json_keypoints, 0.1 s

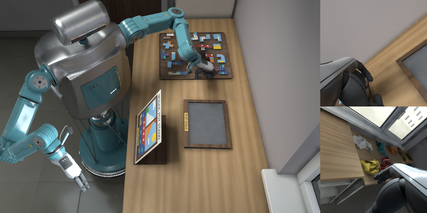R 474 -330 230, 0 0 -100, 100 0 0, 96, tips 15 -12 123, 21 106 124, 4 106 125. L 382 471 117, 1 -1 -100, -55 -84 0, 20, tips 17 -22 107, 17 -72 108, 6 -44 74. Base. Camera 1015 -354 1299, -45 36 -82, 65 76 -2
{"right": {"points": [473.8, -329.7, 350.1, 415.8, -329.6, 230.1, 531.8, -329.6, 230.1], "thumb": [15.0, -12.0, 123.1], "index": [21.2, 105.6, 124.3], "middle": [4.0, 106.3, 125.3]}, "left": {"points": [381.4, 471.9, 237.0, 371.3, 454.0, 117.0, 393.4, 487.7, 116.9], "thumb": [16.6, -22.3, 106.6], "index": [17.0, -71.7, 107.7], "middle": [6.2, -43.6, 74.0]}, "base": [0.0, 0.0, 0.000]}

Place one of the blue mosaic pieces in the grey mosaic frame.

{"right": {"points": [473.9, -329.6, 350.1, 415.9, -329.7, 230.1, 531.9, -329.7, 230.1]}, "left": {"points": [355.9, 498.6, 229.1, 347.2, 480.6, 109.1, 365.3, 517.0, 109.2], "thumb": [17.2, -21.8, 107.0], "index": [17.0, -71.9, 107.8], "middle": [6.2, -44.1, 73.9]}, "base": [-0.1, 0.0, 0.000]}
